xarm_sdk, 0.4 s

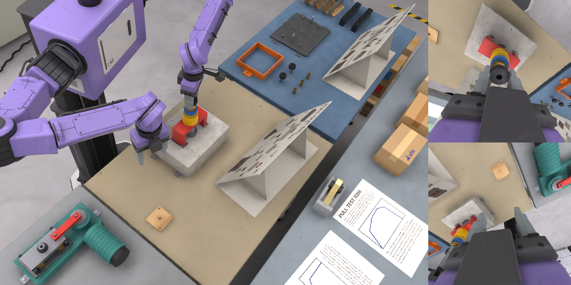R 380 -260 283, -1 0 -100, -58 -82 0, 62. L 380 14 242, 0 0 -100, -12 99 0, 40. Base. Camera 716 -770 1237, -16 54 -82, 91 40 8
right.set_servo_cartesian([379.7, -260.2, 283.1, 179.8, 0.2, -35.2])
right.set_gripper_position(563)
left.set_servo_cartesian([380.2, 13.6, 242.3, -179.9, 0.0, -173.1])
left.set_gripper_position(363)
base.move(0.0, 0.0, 0.0)

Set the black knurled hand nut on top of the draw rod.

right.set_servo_cartesian([379.8, -260.1, 283.2, 179.8, 0.2, -35.2])
left.set_servo_cartesian([380.0, 14.4, 241.1, -179.9, 0.0, -228.2])
left.set_gripper_position(270)
